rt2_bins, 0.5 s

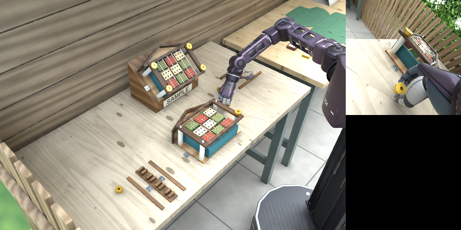R 438 -274 39, 0 0 -100, 51 86 0, 23, tips 13 20 104, 20 56 105, 5 56 105, -8 34 53, -18 33 49. Base. Camera 718 924 1076, -1 -74 -67, -100 2 0

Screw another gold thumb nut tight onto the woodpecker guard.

0 146 143 206 128 128 128 229 128 130 127 128 127 127 128 126 127 128 128 126 128 128 126 128 128 128
